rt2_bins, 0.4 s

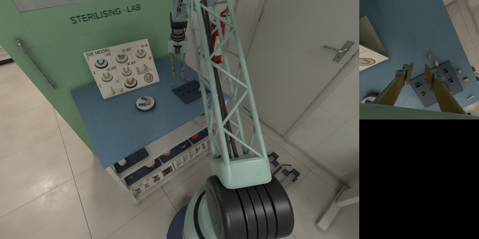R 870 -414 86, -1 2 -100, -62 -79 -1, 42. Base. Camera 43 165 761, 52 -37 -77, -58 -81 0

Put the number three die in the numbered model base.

0 138 86 117 127 129 105 194 128 128 128
